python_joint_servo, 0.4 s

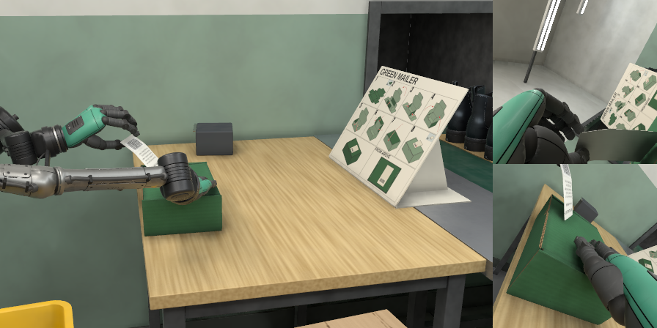R joints 66 41 -65 67 121 -53 -75, 602 -127 779, 9 33 -94, 25 91 34, 30, tips 55 104 74, 27 144 97, 4 155 100, -18 146 97, -40 124 84. L joints 37 29 -71 119 -65 -83 57, 509 56 913, 84 39 -37, -49 27 -83, 18, tips 15 -29 124, 21 -62 126, 4 -62 125, -12 -63 122, -27 -65 109. Torso joints 200. Base. Camera 485 -1168 1211, 22 93 -29, 97 -23 0
right.servo_j([1.146, 0.707, -1.136, 1.175, 2.112, -0.928, -1.311])
right.gripper.move(0.030)
right.move_thumb(0.055, 0.104, 0.074)
right.move_index(0.027, 0.144, 0.097)
right.move_middle(0.004, 0.155, 0.100)
right.move_ring(-0.018, 0.146, 0.097)
right.move_little(-0.040, 0.124, 0.084)
left.servo_j([0.653, 0.498, -1.236, 2.073, -1.137, -1.440, 0.993])
left.gripper.move(0.018)
left.move_thumb(0.015, -0.029, 0.124)
left.move_index(0.021, -0.062, 0.126)
left.move_middle(0.004, -0.062, 0.125)
left.move_ring(-0.012, -0.063, 0.122)
left.move_little(-0.027, -0.065, 0.109)
torso.move(0.200)
base.move(0.000, 0.000, 0.000)

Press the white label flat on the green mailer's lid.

right.servo_j([1.181, 0.686, -1.155, 1.237, 2.052, -0.892, -1.200])
right.move_index(0.027, 0.143, 0.097)
right.move_middle(0.004, 0.153, 0.102)
right.move_ring(-0.018, 0.144, 0.098)
right.move_little(-0.040, 0.125, 0.084)
left.servo_j([0.653, 0.500, -1.235, 2.074, -1.136, -1.440, 0.994])
left.gripper.move(0.017)
left.move_thumb(0.015, -0.030, 0.125)
left.move_ring(-0.012, -0.062, 0.122)
